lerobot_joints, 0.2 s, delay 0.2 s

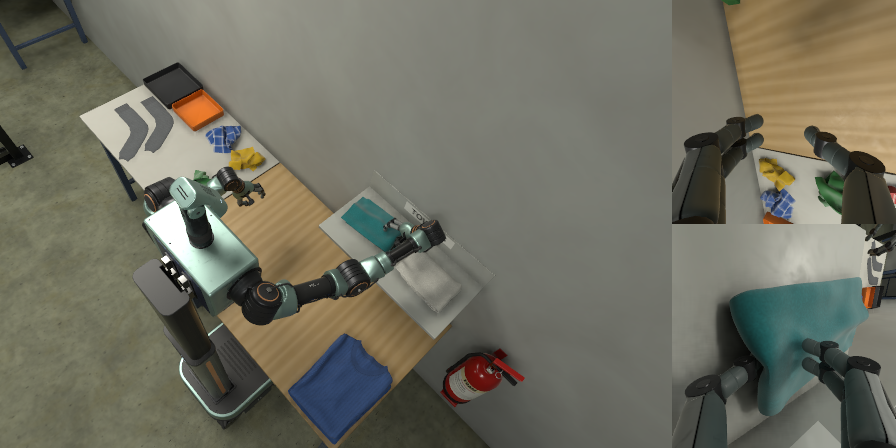R joints 64 17 39 44 -109 -93, 667 -274 436, 0 57 -82, 1 82 57, 39, tips 0 -29 146, 12 27 147, -12 28 146. L joints -11 19 130 19 -92 3, 429 265 289, 41 -7 -91, -89 16 -42, 44, tips 0 31 146, 12 -30 147, -12 -30 147. Torso joints 939. Base. Camera -190 -628 1944, 41 30 -86, 71 -69 10
{"right_j1.pos": 64.3, "right_j2.pos": 16.9, "right_j3.pos": 38.7, "right_j4.pos": 43.7, "right_j5.pos": -108.8, "right_j6.pos": -92.6, "right_grip.pos": 31, "right_thumb_x.pos": 0.0, "right_thumb_y.pos": -28.7, "right_thumb_z.pos": 145.6, "right_index_x.pos": 11.5, "right_index_y.pos": 27.4, "right_index_z.pos": 146.6, "right_middle_x.pos": -11.5, "right_middle_y.pos": 27.5, "right_middle_z.pos": 146.5, "left_j1.pos": -11.2, "left_j2.pos": 18.8, "left_j3.pos": 130.4, "left_j4.pos": 19.2, "left_j5.pos": -92.0, "left_j6.pos": 3.1, "left_grip.pos": 35, "left_thumb_x.pos": 0.0, "left_thumb_y.pos": 31.2, "left_thumb_z.pos": 145.7, "left_index_x.pos": 11.5, "left_index_y.pos": -30.4, "left_index_z.pos": 146.8, "left_middle_x.pos": -11.5, "left_middle_y.pos": -30.2, "left_middle_z.pos": 146.5, "t1.pos": 939.0, "forward.pos": 0.0, "left.pos": 0.0, "turn_left.pos": 0.0}

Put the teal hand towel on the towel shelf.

{"right_j1.pos": 66.7, "right_j2.pos": 18.6, "right_j3.pos": 35.0, "right_j4.pos": 43.3, "right_j5.pos": -109.0, "right_j6.pos": -95.0, "right_grip.pos": 39, "right_thumb_x.pos": 0.0, "right_thumb_y.pos": -33.8, "right_thumb_z.pos": 145.6, "right_index_x.pos": 11.5, "right_index_y.pos": 32.7, "right_index_z.pos": 146.6, "right_middle_x.pos": -11.5, "right_middle_y.pos": 32.7, "right_middle_z.pos": 146.5, "left_j1.pos": -11.2, "left_j2.pos": 18.9, "left_j3.pos": 130.4, "left_j4.pos": 19.3, "left_j5.pos": -92.0, "left_j6.pos": 3.2, "left_grip.pos": 35, "left_thumb_x.pos": 0.0, "left_thumb_y.pos": 31.3, "left_thumb_z.pos": 145.7, "left_index_x.pos": 11.5, "left_index_y.pos": -30.1, "left_index_z.pos": 146.7, "left_middle_x.pos": -11.5, "left_middle_y.pos": -30.1, "left_middle_z.pos": 146.5, "t1.pos": 939.0, "forward.pos": 0.0, "left.pos": -0.1, "turn_left.pos": 0.0}
